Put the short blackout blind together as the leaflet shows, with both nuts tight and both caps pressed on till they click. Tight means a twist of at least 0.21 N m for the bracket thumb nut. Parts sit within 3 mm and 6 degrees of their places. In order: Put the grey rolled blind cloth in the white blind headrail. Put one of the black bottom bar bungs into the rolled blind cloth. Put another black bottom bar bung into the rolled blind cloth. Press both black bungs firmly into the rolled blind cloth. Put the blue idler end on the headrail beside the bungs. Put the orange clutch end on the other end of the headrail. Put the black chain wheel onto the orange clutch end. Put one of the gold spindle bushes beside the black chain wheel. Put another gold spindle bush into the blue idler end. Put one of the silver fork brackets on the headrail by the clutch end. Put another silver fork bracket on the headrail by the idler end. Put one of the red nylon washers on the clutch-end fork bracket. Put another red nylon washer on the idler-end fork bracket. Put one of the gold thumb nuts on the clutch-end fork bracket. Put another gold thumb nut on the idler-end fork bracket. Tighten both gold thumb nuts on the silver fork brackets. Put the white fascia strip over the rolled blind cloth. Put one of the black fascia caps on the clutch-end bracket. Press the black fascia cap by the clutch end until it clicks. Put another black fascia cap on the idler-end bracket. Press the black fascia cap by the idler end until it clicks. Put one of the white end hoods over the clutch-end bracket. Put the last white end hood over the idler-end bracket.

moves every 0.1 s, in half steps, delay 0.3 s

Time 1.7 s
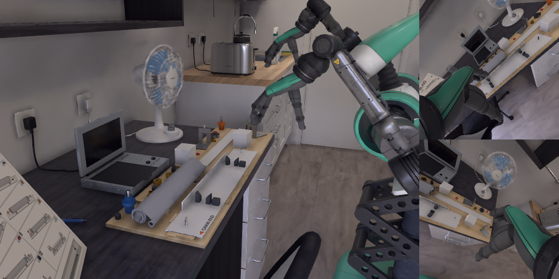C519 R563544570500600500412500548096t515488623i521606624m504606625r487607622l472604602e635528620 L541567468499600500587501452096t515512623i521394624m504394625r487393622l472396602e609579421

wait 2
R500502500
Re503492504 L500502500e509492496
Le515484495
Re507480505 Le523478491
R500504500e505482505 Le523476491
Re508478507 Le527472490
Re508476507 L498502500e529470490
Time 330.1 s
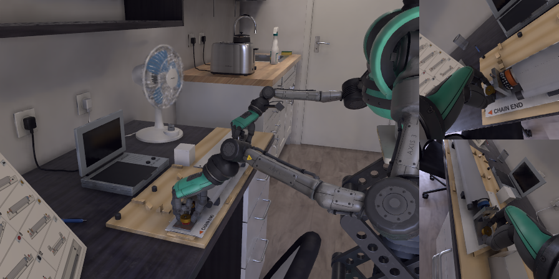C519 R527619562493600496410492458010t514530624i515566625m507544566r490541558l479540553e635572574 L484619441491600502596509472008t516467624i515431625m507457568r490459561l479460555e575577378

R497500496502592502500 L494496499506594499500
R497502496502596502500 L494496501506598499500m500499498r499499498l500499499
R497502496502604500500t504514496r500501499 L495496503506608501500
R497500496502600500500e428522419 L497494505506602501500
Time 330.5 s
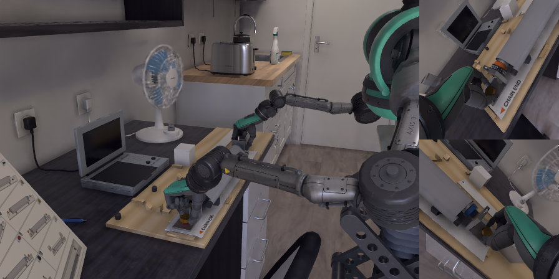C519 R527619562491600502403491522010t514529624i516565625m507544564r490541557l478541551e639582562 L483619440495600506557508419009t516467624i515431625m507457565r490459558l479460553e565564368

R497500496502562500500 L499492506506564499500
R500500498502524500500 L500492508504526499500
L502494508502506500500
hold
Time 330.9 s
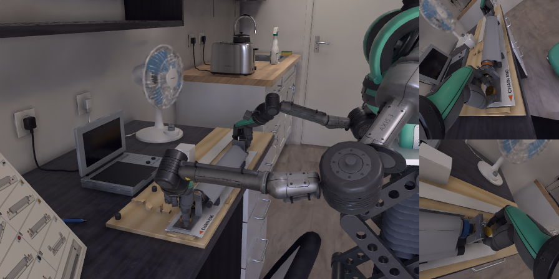C519 R527619562494600507440491579011t515529624i516565625m507545562r490542556l478542551e629591543 L482619439501600509491509401009t516467624i515432625m507456563r490458556l478459551e552564381

Lt497484495i502510497r500499499l500499499
hold
R500500498
hold
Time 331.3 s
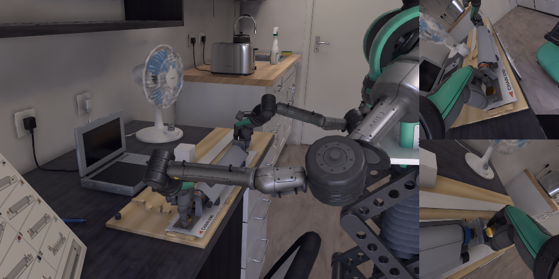C519 R527619562495599509448490585011t515529624i516565625m507545562r490543556l478542551e626591541 L482619439503599510481510402009t517468624i515432625m507456563r490458556l478459551e550563384

hold
hold
hold
hold
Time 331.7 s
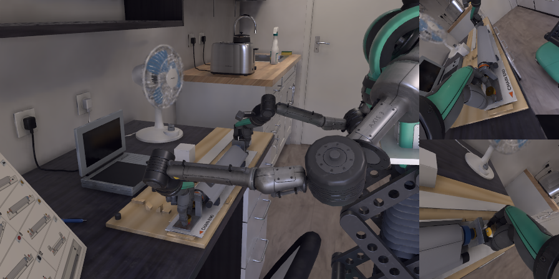C519 R527619562495599509448490585011t515529624i516565625m507545562r490543556l478542551e626591541 L482619439503599510481510402010t516468625i515432625m507456563r490457556l478458551e550563384

R500500498500494500500t503509498i501490497 L501494506500494500500t499489497i501506499
R500500498500482500500t501502500i500498500 L503494505500482500500t500497500i501501500
R502500500498446498500t500499500i500501500 L503496504500446500500t500501500i500499500
R502502500498412498500t500499500i501501500e562476581 L503498504498412500500t500501500i499498500
R504500501498398500500t500498500i501502500 L505500503498396500500t500501499i499498500
R505500503498398500500t499497500i500502500 L505500505498398500500i500498500e565504450
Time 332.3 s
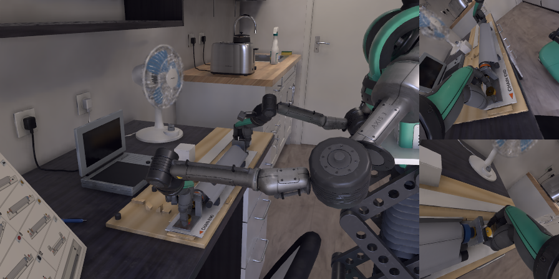C519 R526619561495599508441490580012t515528624i515566626m507545562r490543556l478542551e628591542 L482619440502600509490510401012t515471625i516432625m507456563r490457556l478458551e551564382

R503500504498402500500t500496500i500503500 L505500505498402502500t500503500i500497500e566532484
R501500504498404498500t500497500m500500501r500500501l500500501 L503502504498402502500t500506500m500501503r500501502l500502502e562554512
R501500506498404498500i499502500m500499506r500500503l500499504 L500500500498416502500i500499500m500500506r500501503l500501503
R502500508498402498500t500499500m500499508r500499503l500499503e466452550 L498500500500450502500i500501500m500500506r500502507l501503504
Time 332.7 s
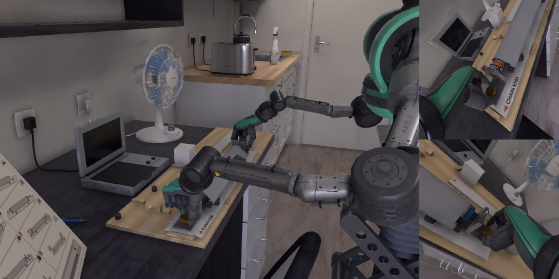C519 R527619562491600503403491523016t515526624i516569626m507545562r490543556l478542551e639583560 L483619441496600508556509418015t515472624i515429625m507456563r490457556l478458551e564564369

R500498508496400501500m500499507r500498507l501498505e446472524 Lm500500506r500500505l501501505
R499498504496394501500m500500506l500500503e419486505 L500500498m499500505r500501503
R498496502496400501500m500500502r500500504l500500503 Lm499500504r500500502l500500503
R498494498496434501500m500500502r500500502l500500502 Lr500500502
